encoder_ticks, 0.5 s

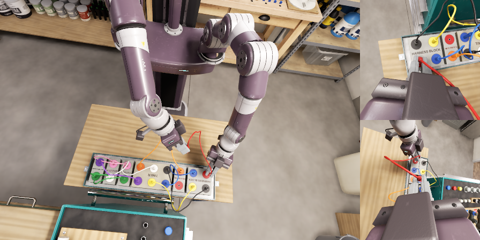R joints -20 25 23 80 -128 -35 49, 532 92 278, 23 57 -79, 87 24 43, 10. L joints 12 46 19 94 -62 -20 33, 573 233 93, 54 -20 -82, -34 -94 0, 11. Torso joints 809. Base. Camera 706 28 873, -42 6 -90, -8 99 11
1818,2337,2304,2963,588,1647,2605,10,2190,2568,2267,3123,1346,1816,2418,11,809,0,0,2048

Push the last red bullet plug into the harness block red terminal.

1818,2341,2302,2960,585,1647,2614,0,2189,2569,2277,3116,1362,1814,2402,0,809,0,0,2048
